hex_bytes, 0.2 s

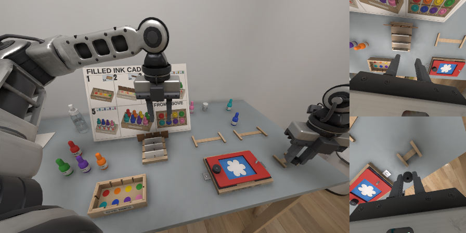R 374 331 241, 0 100 0, 97 0 -25, 25. L -44 224 312, -1 100 0, 100 1 4, 40. Base. Head 29 35. Camera 396, 0 58 82, 100 0 0

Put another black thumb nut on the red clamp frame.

7C95BC7987FC8084CFFF4800800800800800800A3C800800800800800
